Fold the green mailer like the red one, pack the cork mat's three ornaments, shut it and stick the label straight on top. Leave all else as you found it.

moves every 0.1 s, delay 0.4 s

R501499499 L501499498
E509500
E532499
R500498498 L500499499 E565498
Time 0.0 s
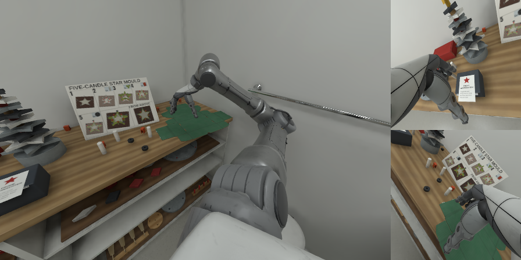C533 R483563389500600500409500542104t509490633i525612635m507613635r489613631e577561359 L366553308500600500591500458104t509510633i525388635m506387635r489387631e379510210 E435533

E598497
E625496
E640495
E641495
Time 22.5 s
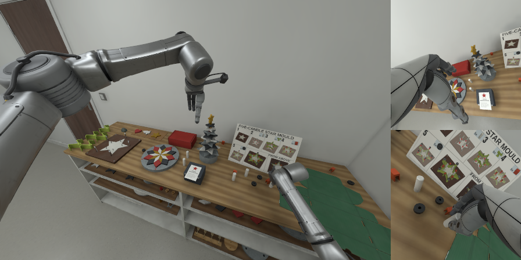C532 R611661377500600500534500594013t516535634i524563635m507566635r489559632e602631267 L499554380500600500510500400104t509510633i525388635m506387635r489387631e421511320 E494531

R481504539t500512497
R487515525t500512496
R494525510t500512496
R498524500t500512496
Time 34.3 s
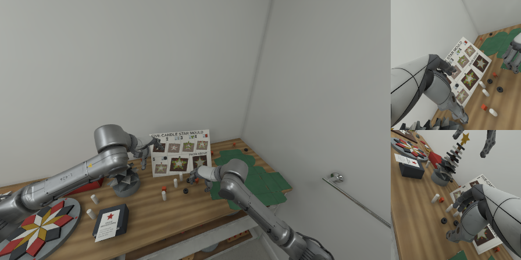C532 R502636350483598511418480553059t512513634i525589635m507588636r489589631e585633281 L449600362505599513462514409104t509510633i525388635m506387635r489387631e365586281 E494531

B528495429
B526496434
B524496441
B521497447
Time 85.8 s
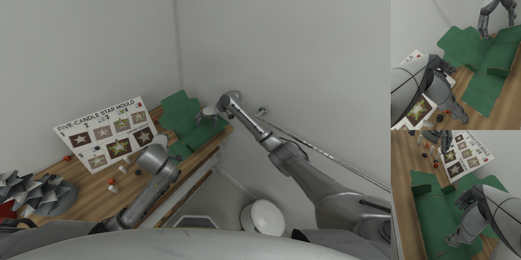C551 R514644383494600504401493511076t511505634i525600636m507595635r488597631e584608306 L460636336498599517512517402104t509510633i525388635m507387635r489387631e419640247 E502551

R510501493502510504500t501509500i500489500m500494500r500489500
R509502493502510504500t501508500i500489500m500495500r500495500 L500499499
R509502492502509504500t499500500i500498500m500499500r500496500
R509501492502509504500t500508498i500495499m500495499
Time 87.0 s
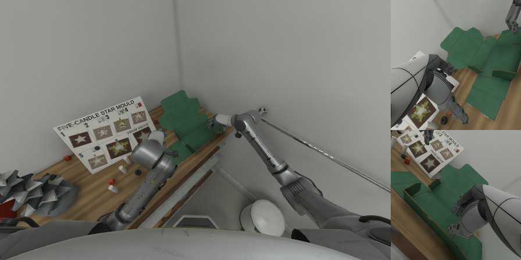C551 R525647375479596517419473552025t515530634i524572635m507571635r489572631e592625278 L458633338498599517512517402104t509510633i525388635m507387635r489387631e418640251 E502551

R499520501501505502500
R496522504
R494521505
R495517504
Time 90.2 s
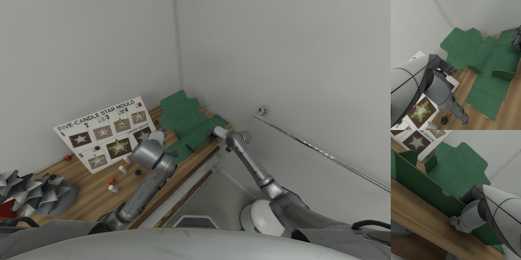C551 R524673379475594525433465565000t518547631i524561634m507562633r489561632e581633268 L458633338498599517512517402104t509510633i525388635m507387635r489387631e418640251 E502551

R495499485t500516493
R491499473500499500500t500516493
R489499466t500517493r500497499
R489500465500499500500t500517493i497486495
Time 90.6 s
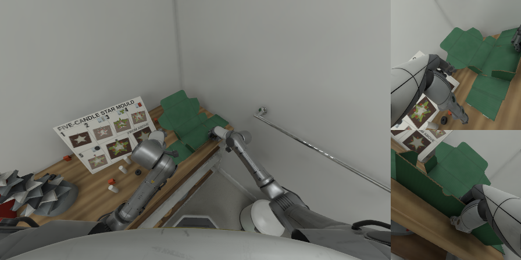C551 R524673379475594525433465565000t518547631i524561634m506561634r489560632e581633268 L458633338498599517512517402104t509510633i525388635m507387635r489387631e418640251 E502551

R489500466t500517493r500499500e493508472
R488500467500499500500t500517493i497486494e492507473
R486500468t500518493i498485494m500496499r500498499e491506474
R483500469500499500500t500518492e490506475
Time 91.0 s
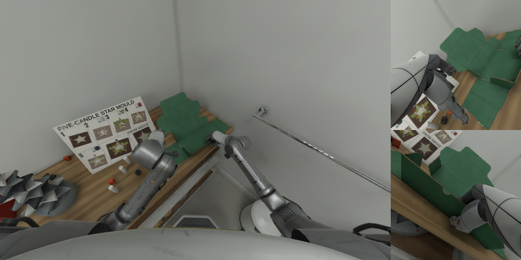C551 R521673368475594525432465565000t518547632i525561635m506560633r488558631e581636260 L458633338498599517512517402104t509510633i525388635m507387635r489387631e418640251 E502551

R481500471t500517492r500497499e487505477
R478500472t500517492m500497499r500498499e486504479
R476500474t500517492e493502484
R475500475t500518492e496501487
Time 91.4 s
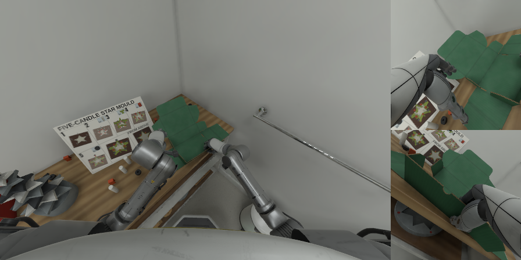C551 R515673354475594525432465564000t518547632i524562635m506560634r488557631e577639247 L458633338498599517512517402104t509510633i525388635m507387635r489387631e418640251 E502551

R475500475500499500500t500518492e498500489
R475500475t500518492e496500489
R475500475t500518492i497484493r500499500e498500490
R475500475t500518492e500500493
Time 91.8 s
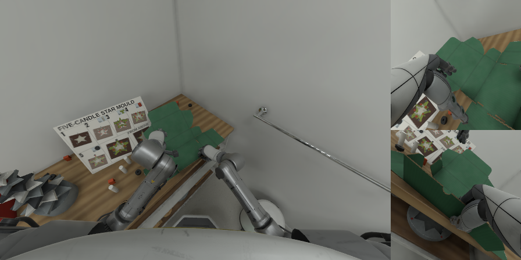C551 R506673343475594525432465564000t518547632i525562635m506560634r488557631e573641238 L458633338498599517512517402104t509510633i525388635m507387635r489387631e418640251 E502551

R475500475t500518492e499500493
R475500475t500518492e496500492
R475500475t500518492r500498499e493500491
R475500475t500518492
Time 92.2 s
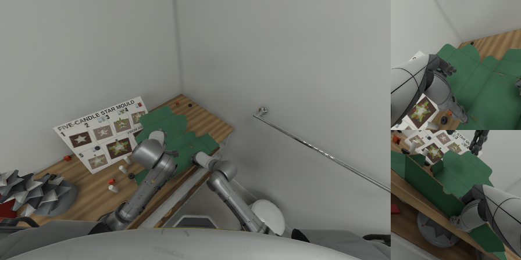C551 R496673334475594525431465564000t518547632i524562635m506559634r488556631e571641232 L458633338498599517512517402104t509510633i525388635m507387635r489387631e418640251 E502551

R475500475t499518492
R474500475t499518492
R475500475500499500500t499518492
R475500475t499518492
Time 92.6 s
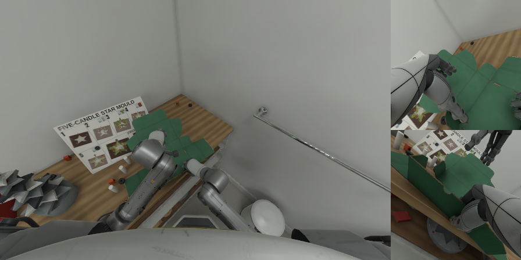C551 R486673324475594525431465564000t518547632i523562635m506559634r488556631e569641228 L458633338498599517512517402104t509510633i525388635m507387635r489387631e418640251 E502551

R476500475t499517492
R477500476t499517492m500499499
R486500485t499517492
R495500494t499517492
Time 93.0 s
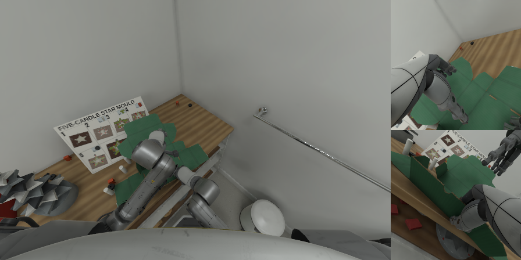C551 R474673312475594525431465563000t518547632i523562635m506559634r488555630e559641219 L458633339498599517512517402104t509510633i525388635m507387635r489387631e418640251 E502551

Rt498517492
Rt498517493
R501500500500499500500t499521490i499481492m500497499
R505500503500495500500t500527486i498477489m500495498r500499500
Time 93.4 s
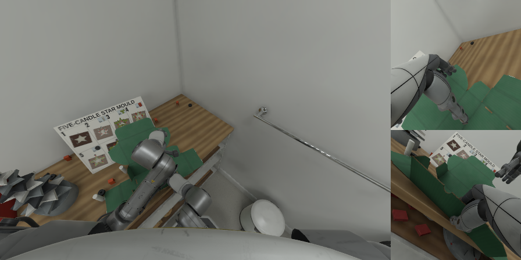C551 R466673305475594525431465563000t518547632i523562635m506559633r488555630e552639211 L458633339498599517512517402104t509510633i525388635m507387635r489387631e419640252 E502551

R509500507499491500500t500528485
R510500509499489500500t500529485r500498499
R509500508500489500500t500528485i496476489
R506500506500489500500t500528485
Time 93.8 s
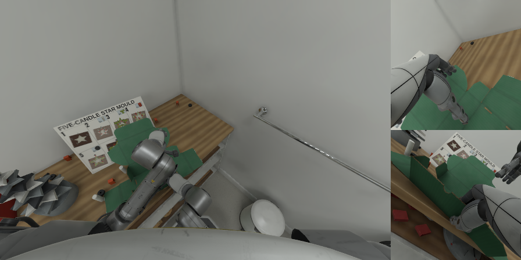C551 R466673305474594524430465562000t518547632i525562635m506559633r488554630e552639211 L458633339498599517512517402104t509510633i525388635m507387635r489387631e418640252 E502551

R504500504500489500500t500528485
R503500502500493500500t500528485i497476488
Rt500528485i497475488
Rt499528486
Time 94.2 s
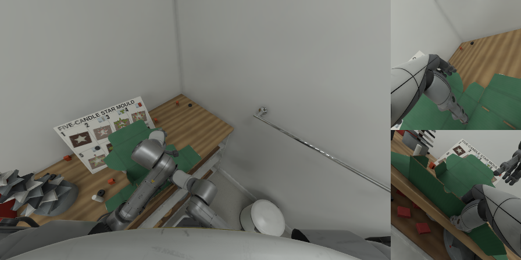C551 R469673308471594520422465552000t518547632i524562635m506559633r488554630e564641224 L458633339498599517512517402104t509510633i525388635m507387635r489387631e418640251 E502551

Rt499528485
R500500499t499528485
Rt499528485
Rt499528485
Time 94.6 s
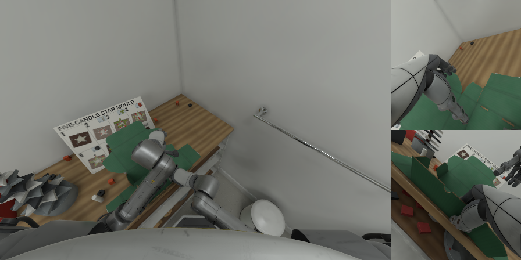C551 R470673309470594517418465546000t518547632i525562635m506558633r488554630e571641233 L458633338498599517512517402104t509510633i525388635m507387635r489387631e418640251 E502551

Rt499528485
Rt499528485r501499500
R499500498t499528485
R495500495t499528485
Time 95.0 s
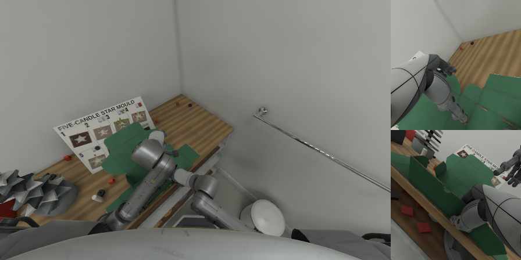C551 R470673309469594517418465546000t518547632i525562635m506559633r488554630e571641233 L458633339498599517512517402104t509510633i525388635m507387635r489387631e418640251 E502551

R491500492500501500500t499528485
R488500490t499528485
R487500489500502500500t499528485
R488500489t499528485
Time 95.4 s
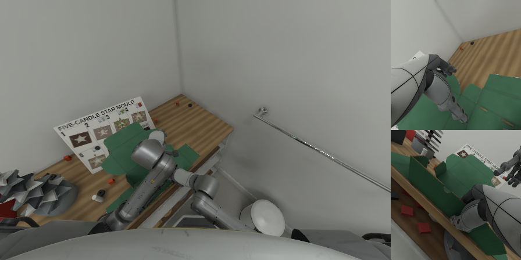C551 R470673309470594517418465546000t518547632i525562635m506559633r489555630e571641233 L458633339498599517512517402104t509510633i525388635m507387635r489387631e418640251 E502551

R490500491500501499500t499528485
R494500495t499528485
Rt499528485
R500500499t499528485
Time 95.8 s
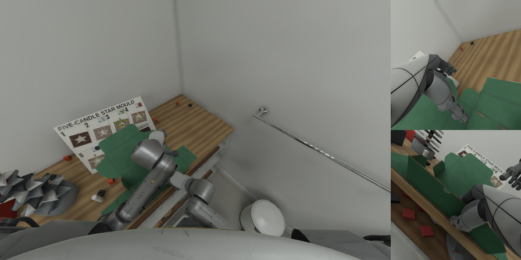C551 R466673306470594518419465547000t518547632i525562635m506559633r489555631e566641228 L458633338498599517512517402104t509510633i525388635m507387635r489387631e418640251 E502551

Rt499528485
R500500499501500500500t499520491i497482492m500497499
Rt499506498i499495498m500499500r500499500
R500500499500500500500t500499500i500501500m500501500r500501500
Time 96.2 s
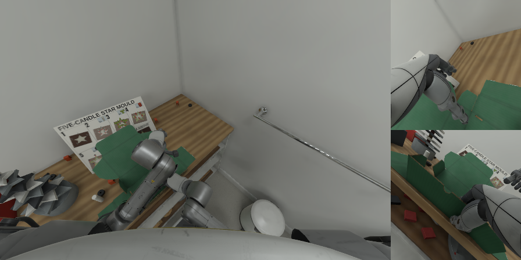C551 R463673304471594518420465548000t518547632i525562635m506559634r489555631e562641226 L458633339498599517512517402104t509510633i525388635m507387635r489387631e418640251 E502551

hold
Ri500501500m500501500r500501500
Rt500499500m500501500r500501500
Rt500497500i500503500m500504500r500504500
Rt498490500i500507499m500508500r500510500
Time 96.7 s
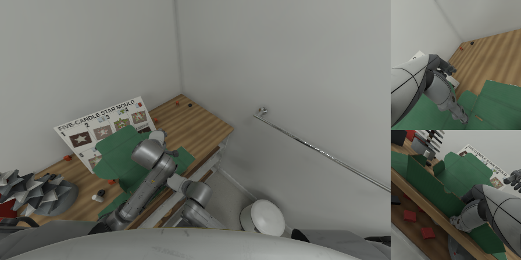C551 R463673304471594519420465549000t518546632i525563635m506560634r489556631e562641225 L458633339498599517512517402104t509510633i525388635m507387635r489387631e418640251 E502551

Rt498486501i500509500m500510501r500513500
Ri500505500r500511500
Rt499494501
hold
Rt500499501
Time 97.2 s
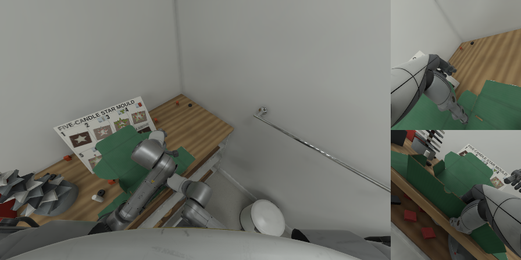C551 R463673304471594519420465548008t517542632i525567635m506564634r489561631e562641225 L458633339498599517512517402104t509510633i525388635m507387635r489387631e418640251 E502551

hold
hold
R504484495t500498500i500502500m500503500r500503501
R508469492m500502500
R509463490t499496500i500504500m500504500r500505500
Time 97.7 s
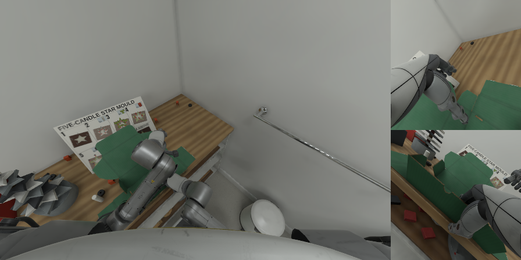C551 R463673304471594519420465548026t515530634i525572635m506571635r489572631e562641225 L458633339498599517512517402104t509510633i525388635m507387635r489387631e418640251 E502551

R509462491t500498500i500501500m500501500r500501500
R509462491t499496500i500504500m500504500r500504500
R508465492t499496500m500504500e510501513
R505479494i500503500e511501515
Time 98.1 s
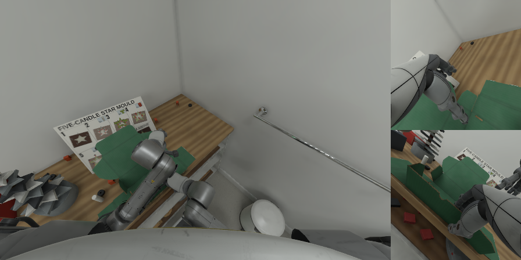C551 R465665302471594519420465548029t515528634i525574635m506573635r489574632e564641224 L458633339498599517512517402104t509510633i525388635m507387635r489387631e418640251 E502551

R502493498
R500499499
hold
hold
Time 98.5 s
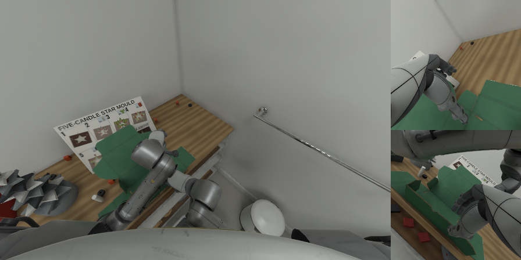C551 R469649298471594519420465548038t514524634i525578635m506578635r489579632e566641226 L458633339498599517512517402104t509510633i525388635m507387635r489387631e418640252 E502551

hold
B499500503
B497498511
B494496522
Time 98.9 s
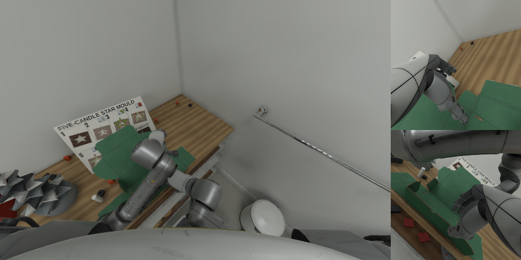C551 R469649298471594519420465548040t514523634i525578635m506579635r489579632e567641227 L458633339498599517512517402104t509510633i525388635m507387635r489387631e418640251 E502551

B491494534
B489492545
B486490555
B484488563
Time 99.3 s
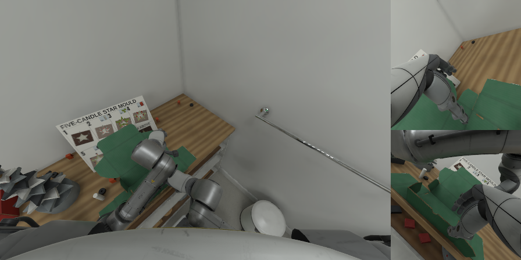C551 R469649298471594518420465549040t514523634i525578635m506579635r489579632e567641227 L458633338498599517512517402104t509510633i525388635m507387635r489387631e419640252 E502551

B482487570
R501499499 B481486575
B480486578
B480485579
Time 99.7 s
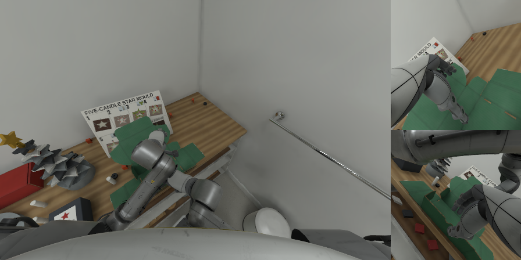C551 R469649298471594519420465548040t514523634i525578635m506579635r489579632e567641226 L458633338498599517512517402104t509510633i525388635m507387635r489387631e419640254 E502551

B481485578
B481486575
B482487571
B484488565
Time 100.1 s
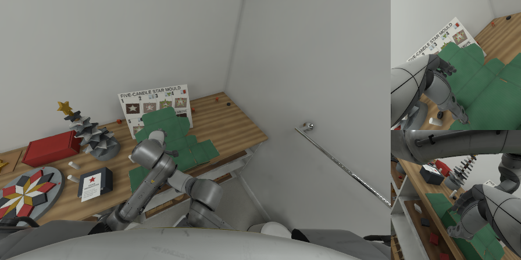C551 R469649298471594519420465548040t514523634i525578635m506579635r489579632e567641227 L458633339498599517512517402104t509510633i525388635m507387635r489387631e419640255 E502551

B486490557
B488492548
B490493537
B493495526
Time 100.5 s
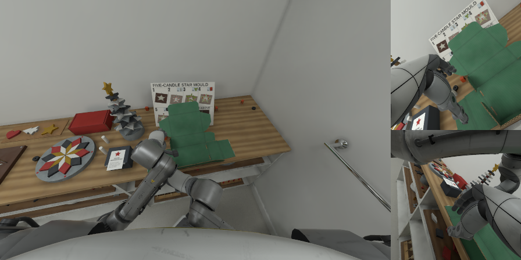C551 R469649298471594519420465548040t514523634i525578635m506579635r489579632e567641227 L458633339498599517512517402104t509510633i525388635m507387635r489387631e419640254 E502551

B496498514
hold
hold
hold
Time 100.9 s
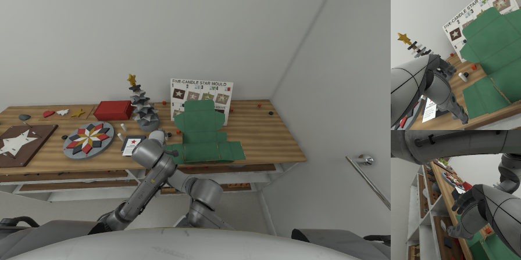C551 R469649298471594519420465548040t514523634i525578635m506579635r489579632e567641228 L458633339498599517512517402104t509510633i525388635m507387635r489387631e418640253 E502551

hold
hold
hold
hold
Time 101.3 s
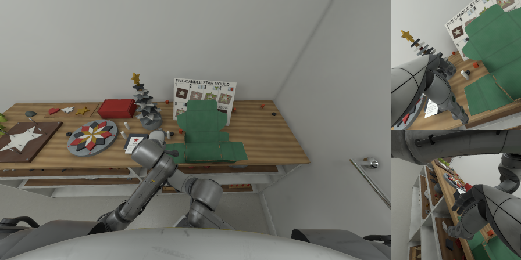C551 R469649298471594519420465549040t514523634i525578635m506579635r489579632e567641228 L458633339498599517512517402104t509510633i525388635m507387635r489387631e418640251 E502551

hold
R500500499
R500505499e500505500 L500504499e500505500
R501512499e500513501 L500512499e500513500
R501518499e500520501 L500519499e500520500
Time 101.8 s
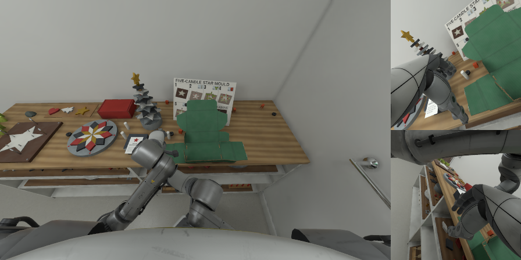C551 R469649298471594519420465548040t514523634i525578635m506579635r489579632e567641228 L458633339498599517512517402104t509510633i525388635m507387635r489387631e418640252 E502551

R500519499e500521501 L501519499e500521502
R500514499e499516501 L501514499e500516502
Le500507501
hold
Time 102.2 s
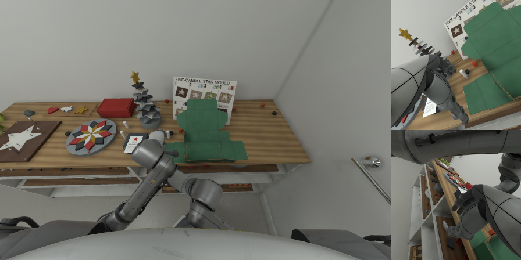C551 R469649298471594519420465548040t514523634i525578635m506579635r489579632e567640228 L458633339498599517512517402104t509510633i525388635m507387635r489387631e418639251 E502551

hold
hold
hold
E499501
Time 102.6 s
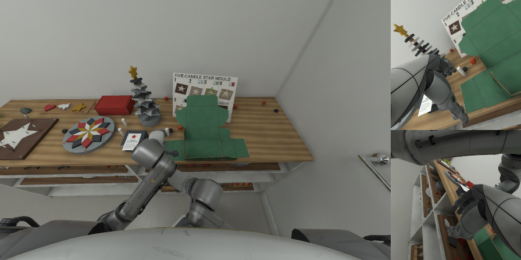C551 R469649298471594519420465548040t514523634i525578635m506579635r489579632e567641227 L458632339498599517512517402104t509510633i525388635m507387635r489387631e418640252 E502551

R500500499 E489505
E477509
E473511
hold
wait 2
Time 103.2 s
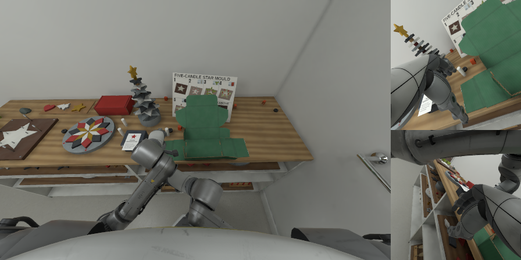C551 R468649298471594518419465548040t514523634i525578635m506579635r489579632e567641228 L457633338498599517513517402104t509510633i525388635m507387635r489387631e418640251 E501551

hold
hold
hold
hold
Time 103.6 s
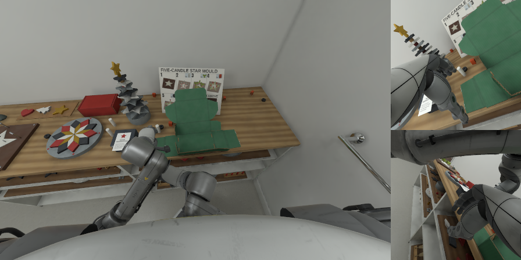C553 R462648296469594516415465540040t514523634i525578635m506579635r489579632e567641235 L448632335496599517522517404104t509510633i525388635m507387635r489387631e417639244 E496553

R517494511 L507500502499507501500t501496500i500505500m500504500r500504500
R534489523499499499500 L514500504499515501500t501492500i500507500m500507500r500507500
R541487530498498499500 L517501506499518501500t501494500i500506500m500510500r500510500
R541488530498499499500 L517501507498517501500t501494500i500505500m500506500r500505500
R540487528499499498500 L516500506498517501500t500497500i500502500m500501500r500504500
R540487527499499498500 L516499506499518500500t500491501i500505501m500501500
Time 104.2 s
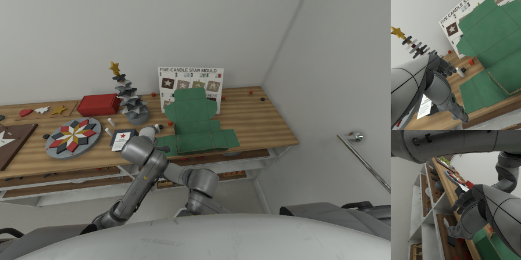C553 R467647299469594515415465540040t514523634i525578635m506579635r489579632e570640238 L449632336496599516515516402100t509507633i525392635m507390635r489390631e417639245 E496553

R540487528499499499500 L515500505499518500500t500498500i500502500m500502500
R539487528499499499500 L516500506498517501500m500503500
R540488528498499498500 L516501506498517501500
R540488528e538471523 L516500506498518500500t500501500
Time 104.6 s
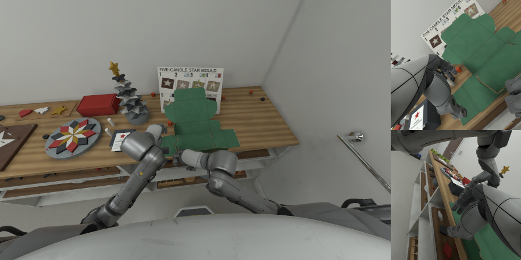C553 R484642311471595512413468539040t514523634i525578635m506579635r489579632e586636251 L456633338498599514489514402087t510500633i525397635m507396635r489397631e411637250 E496553

R540490528499499499500e537469519 L515500506499518500500
R540492528499498499500e536467517 L515500506499517501500
R540495529499498499500 L516500506498517501500
R540499529498499499500 L516500506498518500500
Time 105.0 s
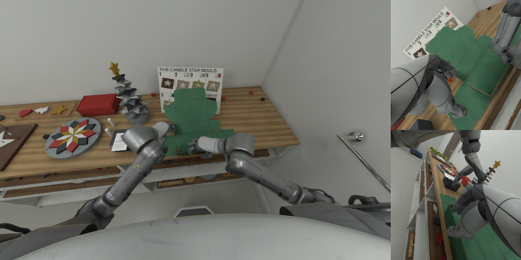C553 R501637323472596510412471538040t514523634i525578635m506579635r489579632e604626263 L463633341500599511464511407083t511498634i525399635m507399635r489398631e406634257 E496553

R540502529498499498500 L515500507498518500500
R540505528 L515500506498517500500
R540506528499499499500 L515501506499517500500
R540506528499499499500e513477508 L515501506499517501500
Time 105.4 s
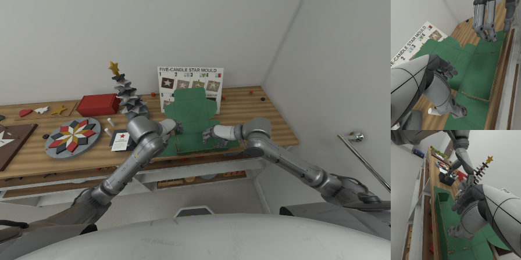C553 R518634336473596507411472536040t514523634i525578635m506579635r489579632e619612270 L470633344501600508441507420083t511499634i525399635m507399635r489398631e402630266 E496553

R539506528499499498500e508482509 L515500506498517501500
R539507528499499498500 L515500506498518500500
R539507528498499498500 L515501506498518500500
R539506528498499498500 L516503506498517501500
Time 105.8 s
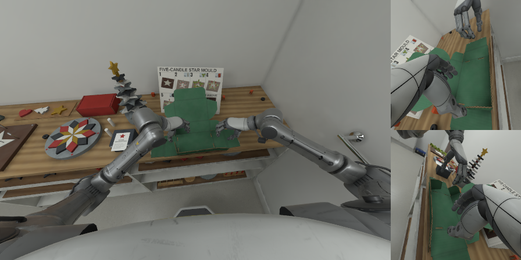C553 R536636348475597505410475535040t514523634i525578635m506579635r489579632e630598274 L477634347502600506422505438083t511499634i525399635m507399635r489398631e399625275 E496553

R540505528499499498500 L516507506499517501500
R537505526499499498500 L515513506499517500500
R522503516 L512524504499513500500
L507535502499507500500
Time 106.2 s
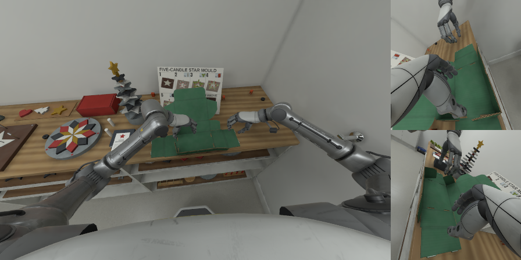C553 R553640360476597502409477534040t514523634i525578635m506579635r489579632e633591277 L484635350501600502408502461083t511499634i525399635m507399635r489398631e399619285 E496553

L503541500500503500500
L500541499
L500537499
R500499499 L500531499
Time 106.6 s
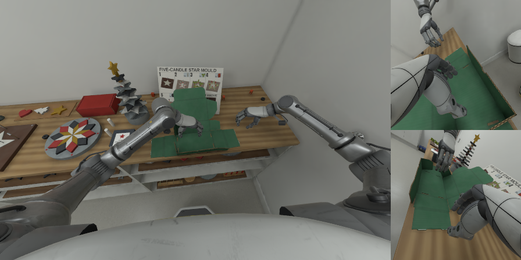C554 R565642369478597500408479533040t514523634i525578635m506579635r489579632e631588282 L490644352500600500402500481083t511499634i525399635m507399635r489398631e402615292 E496553

L499524499
L499517499
L498512498
Lm499498501
